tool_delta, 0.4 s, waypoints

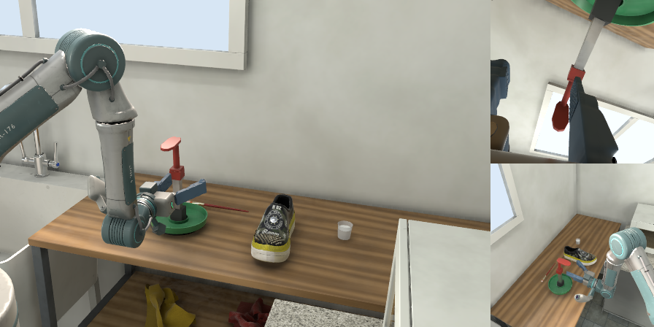R -181 528 1227, 28 -7 96, -96 7 28, 90. Base. Camera 692, 1 36 93, 100 -3 0

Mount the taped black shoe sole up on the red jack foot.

R487434508492504444500 B500500500
